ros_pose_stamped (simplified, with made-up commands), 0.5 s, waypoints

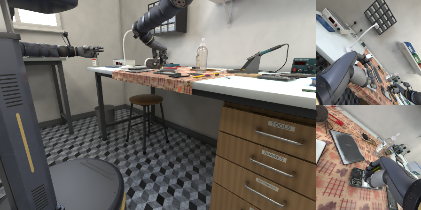R 546 -189 816, 15 -6 -99, 85 -50 16, 3, tips 16 38 124, 24 57 126, 6 55 124, -10 42 56, -22 42 51. L 470 230 904, 29 -96 0, -96 -29 0, 35, tips 15 -22 124, 24 -72 125, 6 -72 125, -10 -40 66, -22 -39 59. Base. Camera -283 -670 856, 82 49 -29, 52 -86 0
right_pose: {position: {x: 0.5459, y: -0.1892, z: 0.8162}, orientation: {x: 0.864, y: 0.497, z: 0.050, w: 0.064}}
right_gripper: {position: 0.0025}
right_thumb: {thumb_x: 0.0164, thumb_y: 0.0385, thumb_z: 0.1235}
right_index: {index_x: 0.0238, index_y: 0.0572, index_z: 0.1255}
right_middle: {middle_x: 0.0056, middle_y: 0.0548, middle_z: 0.1243}
right_ring: {ring_x: -0.0100, ring_y: 0.0418, ring_z: 0.0563}
right_little: {little_x: -0.0219, little_y: 0.0419, little_z: 0.0510}
left_pose: {position: {x: 0.4703, y: 0.2299, z: 0.9043}, orientation: {x: 0.567, y: -0.421, z: 0.569, w: 0.420}}
left_gripper: {position: 0.0349}
left_thumb: {thumb_x: 0.0154, thumb_y: -0.0221, thumb_z: 0.1241}
left_index: {index_x: 0.0236, index_y: -0.0720, index_z: 0.1252}
left_middle: {middle_x: 0.0060, middle_y: -0.0719, middle_z: 0.1253}
left_ring: {ring_x: -0.0097, ring_y: -0.0399, ring_z: 0.0657}
left_little: {little_x: -0.0216, little_y: -0.0385, little_z: 0.0593}
base: {forward: 0.0000, left: 0.0000, turn_left: 0.000}

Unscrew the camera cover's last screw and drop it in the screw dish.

right_pose: {position: {x: 0.5452, y: -0.1922, z: 0.8100}, orientation: {x: 0.765, y: 0.639, z: 0.057, w: 0.055}}
right_gripper: {position: 0.0000}
right_thumb: {thumb_x: 0.0159, thumb_y: 0.0527, thumb_z: 0.1184}
right_index: {index_x: 0.0216, index_y: 0.0480, index_z: 0.1222}
right_middle: {middle_x: 0.0056, middle_y: 0.0507, middle_z: 0.1222}
right_ring: {ring_x: -0.0100, ring_y: 0.0428, ring_z: 0.0557}
right_little: {little_x: -0.0213, little_y: 0.0416, little_z: 0.0510}
left_pose: {position: {x: 0.4713, y: 0.2292, z: 0.9041}, orientation: {x: 0.568, y: -0.421, z: 0.569, w: 0.420}}
left_gripper: {position: 0.0346}
left_thumb: {thumb_x: 0.0156, thumb_y: -0.0230, thumb_z: 0.1244}
left_index: {index_x: 0.0236, index_y: -0.0715, index_z: 0.1252}
left_middle: {middle_x: 0.0060, middle_y: -0.0720, middle_z: 0.1253}
left_ring: {ring_x: -0.0098, ring_y: -0.0399, ring_z: 0.0657}
left_little: {little_x: -0.0214, little_y: -0.0390, little_z: 0.0587}
